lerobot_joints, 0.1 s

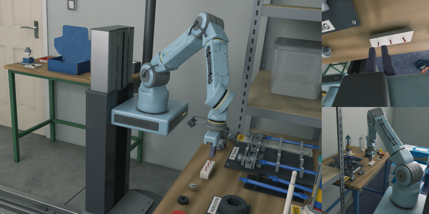R joints 29 46 -25 94 12 53 -81, 448 -396 54, 1 1 -100, 0 -100 -1, 13. Torso joints 511. Base. Camera 639 -1493 566, -32 89 -31, 93 36 7
{"j1.pos": 29.4, "j2.pos": 46.4, "j3.pos": -25.2, "j4.pos": 94.0, "j5.pos": 12.2, "j6.pos": 53.1, "j7.pos": -80.7, "grip.pos": 18, "t1.pos": 510.8, "forward.pos": 0.0, "left.pos": 0.0, "turn_left.pos": 0.0}

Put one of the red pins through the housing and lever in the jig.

{"j1.pos": 29.5, "j2.pos": 46.6, "j3.pos": -25.2, "j4.pos": 94.1, "j5.pos": 12.3, "j6.pos": 52.9, "j7.pos": -80.7, "grip.pos": 18, "t1.pos": 510.8, "forward.pos": -0.1, "left.pos": 0.0, "turn_left.pos": 0.0}
